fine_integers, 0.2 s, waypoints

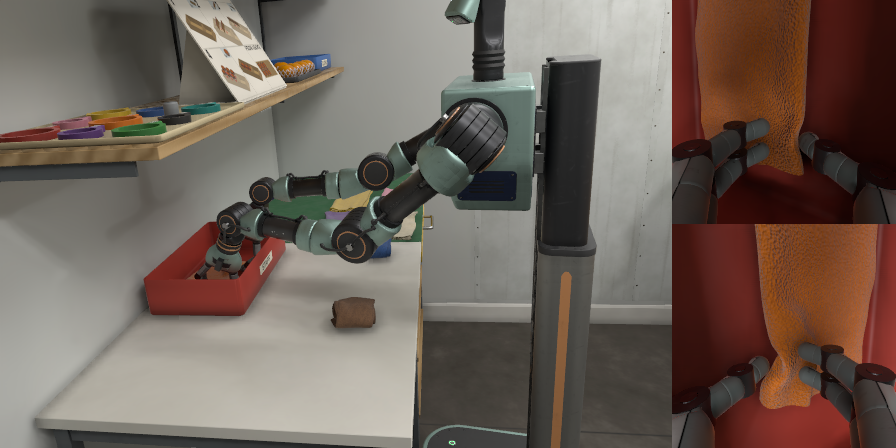R 752 -75 31, 42 15 -90, 89 13 43, 25, tips 0 -21 145, 12 20 147, -12 20 147. L 725 104 31, 45 -9 -89, -89 -13 -44, 24, tips 0 21 145, 12 -20 146, -12 -20 146. Base. Camera 0 1217 630, 31 -90 -32, -95 -30 -7
75168,-7468,3054,18439,21835,5787,2452,0,-2143,14513,1152,2004,14691,-1151,2033,14673,72510,10373,3077,-21151,18952,-5939,2441,0,2129,14512,1152,-2031,14647,-1151,-2015,14631,0,0,0

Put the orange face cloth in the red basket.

75210,-7465,4429,18375,21760,5893,2606,0,-2381,14580,1152,1970,14672,-1152,2131,14704,72353,10729,4445,-21061,18849,-6121,2635,0,2231,14550,1151,-2087,14686,-1152,-1966,14639,27,0,-6
